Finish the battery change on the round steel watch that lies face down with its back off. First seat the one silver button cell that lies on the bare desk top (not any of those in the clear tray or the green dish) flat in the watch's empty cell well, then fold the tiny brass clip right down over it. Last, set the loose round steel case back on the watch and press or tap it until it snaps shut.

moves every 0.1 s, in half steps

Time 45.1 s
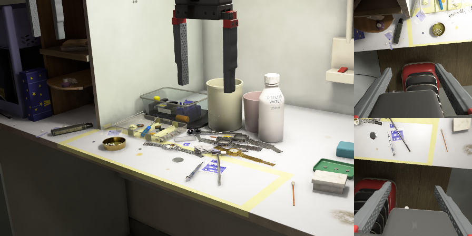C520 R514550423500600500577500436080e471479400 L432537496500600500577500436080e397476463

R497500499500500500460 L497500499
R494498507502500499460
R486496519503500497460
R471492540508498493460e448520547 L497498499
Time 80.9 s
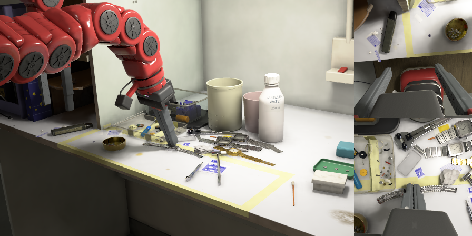C520 R497598484524594522569499427000e449531431 L432577496500600500577500436080e396516464

hold
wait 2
R497514497
R497518497
R499524496
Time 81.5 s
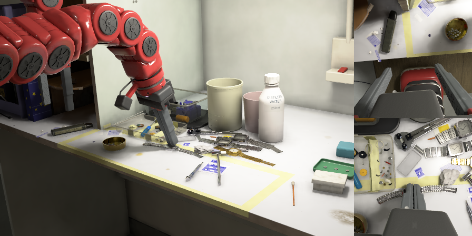C520 R497598484525594522569499427000e449531431 L432577496500600500577500436080e396516464

R499528496
hold
hold
R500504500500500500500
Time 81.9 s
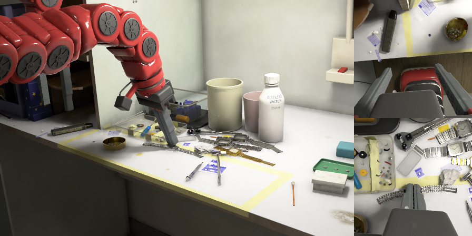C520 R497598484525594523569499427000e449531431 L432577496500600500577500436080e396516464

hold
hold
hold
hold
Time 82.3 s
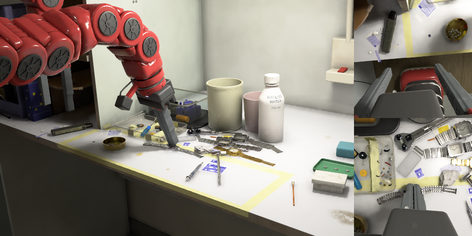C520 R498598484525594523569499427000e449531431 L432577496500600500577500436080e396516464

hold
R499528498
R499546498
R499550498
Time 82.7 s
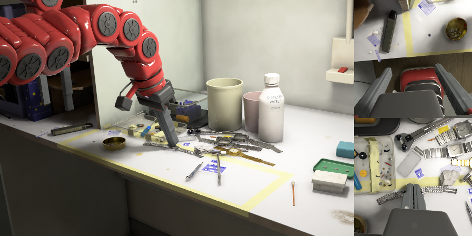C520 R498598485526594524569499427000e449532431 L432577496500600500577500436080e396516464

R501504502500500500500
R503506501 L506508504
hold
R499508498
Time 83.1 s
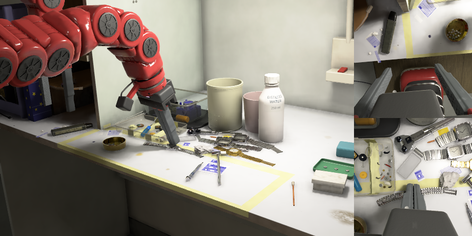C520 R498598485526594524569499427000e448532431 L432578496500600500577500436080e396516465

hold
R499508498
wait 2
R499506498
R499504498
